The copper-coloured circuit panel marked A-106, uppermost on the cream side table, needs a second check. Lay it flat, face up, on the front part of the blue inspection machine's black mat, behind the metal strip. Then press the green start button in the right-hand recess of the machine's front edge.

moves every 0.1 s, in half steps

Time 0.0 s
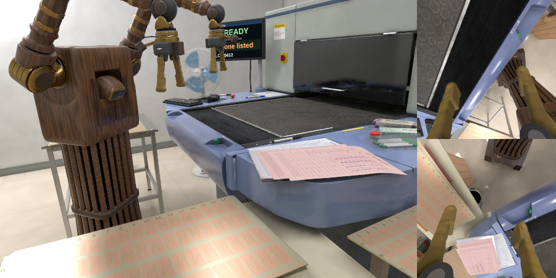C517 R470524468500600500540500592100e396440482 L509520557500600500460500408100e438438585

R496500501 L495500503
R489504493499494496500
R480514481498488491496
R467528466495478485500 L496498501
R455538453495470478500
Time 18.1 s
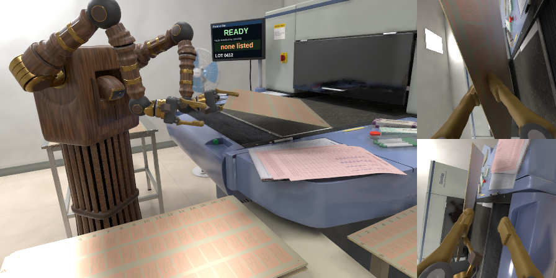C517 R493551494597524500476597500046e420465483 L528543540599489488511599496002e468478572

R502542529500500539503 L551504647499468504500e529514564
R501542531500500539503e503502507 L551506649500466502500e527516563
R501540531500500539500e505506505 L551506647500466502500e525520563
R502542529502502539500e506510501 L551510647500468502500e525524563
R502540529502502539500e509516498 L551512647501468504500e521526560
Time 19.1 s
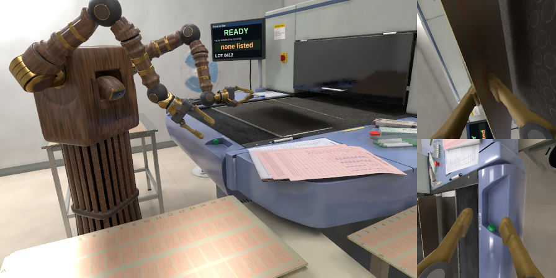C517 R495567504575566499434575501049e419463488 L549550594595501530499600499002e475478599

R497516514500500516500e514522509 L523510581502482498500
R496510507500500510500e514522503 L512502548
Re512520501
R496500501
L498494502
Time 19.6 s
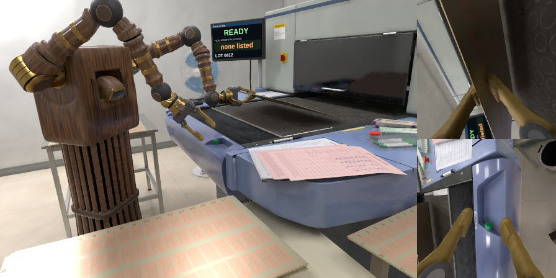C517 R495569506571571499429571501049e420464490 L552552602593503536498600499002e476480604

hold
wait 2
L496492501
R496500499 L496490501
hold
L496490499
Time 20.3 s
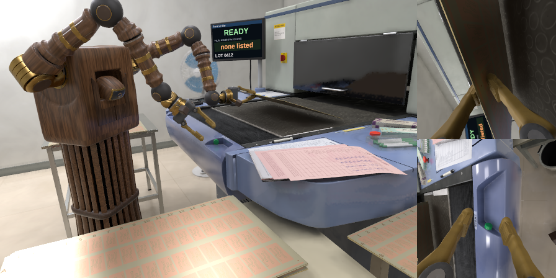C517 R495569505571571499429571501049e420464490 L552552602593502536498600499002e475480604

hold
hold
L494508501501500496500
L490526500500500500500
L486546497497500505500
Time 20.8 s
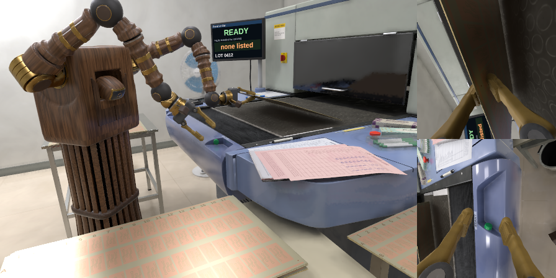C517 R495569505571571499429571501049e420464490 L552554602593504536496600499002e476480603

R496498501 L482554496495500511510
L480554496491500521509
L482552496489500530526
L486546499485500538500
L488536499485500542521
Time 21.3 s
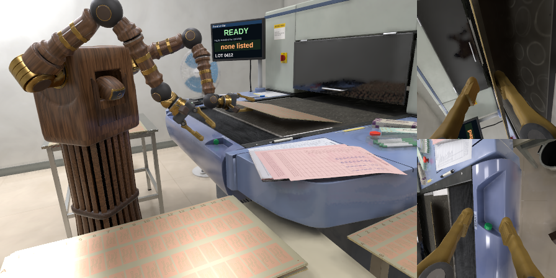C517 R495569505571571499429571501049e420464490 L549565601591522535480598492033e476482604

L492528500482500543500e494484527
L494524501482500543504e494486527
L494522501482500543500
L494520501482502543500
L494520501482502543500
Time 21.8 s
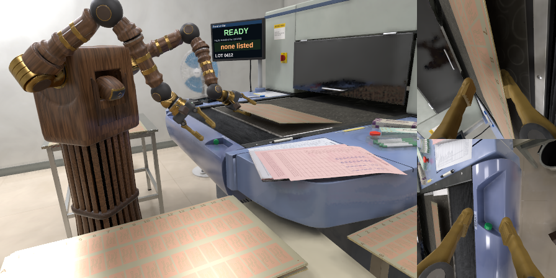C517 R495569505571571499429571501049e420464490 L549570601582548532455588483043e474476611

L494520501482502543500
L492518500485500542500
L492516500486500536500
L486508497490500525500
L479502495
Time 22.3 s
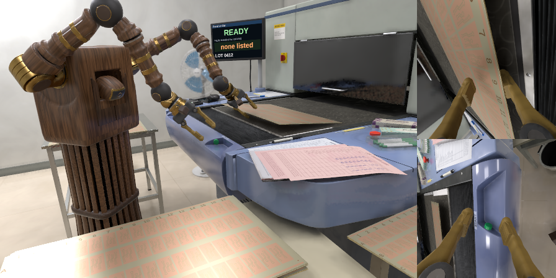C517 R495569505571571499429571501049e420464490 L548573600567570526435572475043e472472614

L471500492499500506503
R498500502500500500488 L467498493
R501506504 L465496492500500502500e507510485
R509514506500500500471e521538488 L465494492
R514524509e529552482 L461490491
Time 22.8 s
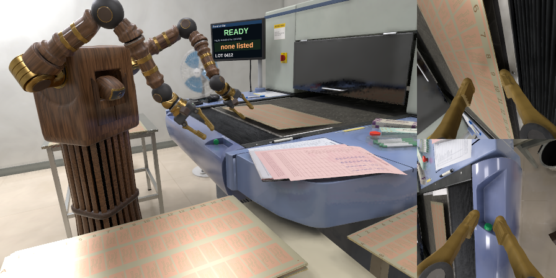C517 R496571506571571499429571501019e420465490 L543573598565572524433569474046e471470614

R520532511500500500481e532564476 L457480489500500500513
R522536513e532568476 L446460484
R524540513500500500491e531574478 L437438480500498500529
R519538515 L429418478
R515538514 L427410478502498500531
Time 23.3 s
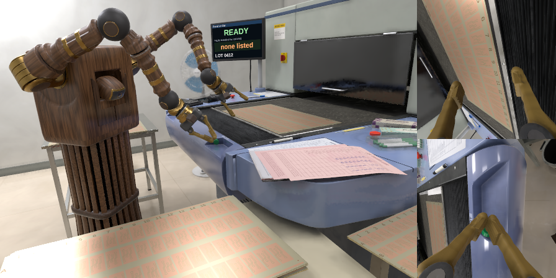C517 R501578508570571499429570501000e425474486 L532564594565572524433569474089e466462615

R512532513 L437420480
R508526512 L450436487
R503516507 L469460493
L482478498
R498502502
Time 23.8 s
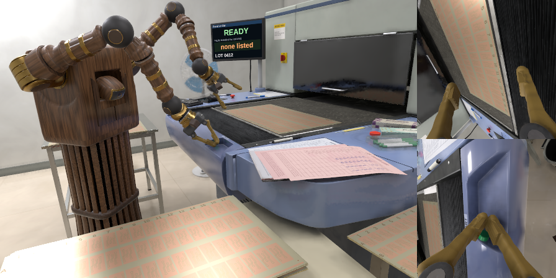C517 R503582510570571499429570501000e427479487 L525554591565572525433569474100e458452614

L495496503500500500500
hold
hold
R496500509e509524498
R498500518e510528500
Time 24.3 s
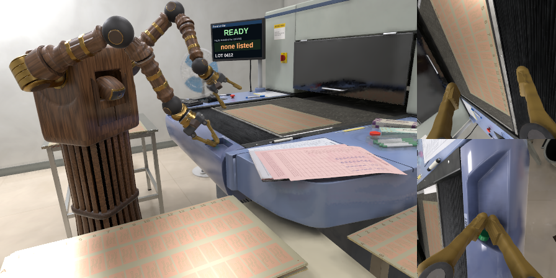C517 R503582511571571499429571501000e427479487 L525553591565572525433569474100e458452615

R499500524e510528502
R498500526e509528504
R497498524e510528502
Re508526493
R495498503
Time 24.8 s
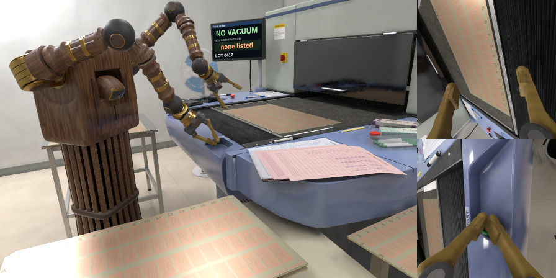C517 R503583514571571499429571501000e428481487 L525554591565572525433569474100e458452615

R494498490e506528473
R494498480e505524470
R495500474e503522470
R494500480e504520482
Re504518491
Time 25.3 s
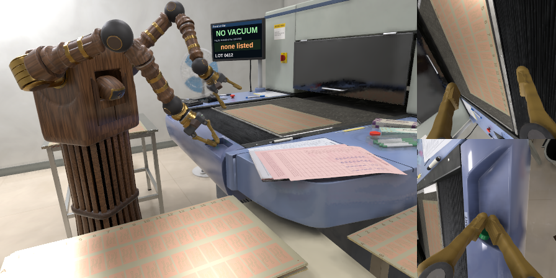C517 R503583511571571499429571501000e427482482 L525554591565572525433569474100e458452615

hold
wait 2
R496498499
hold
R493492496
R485478495
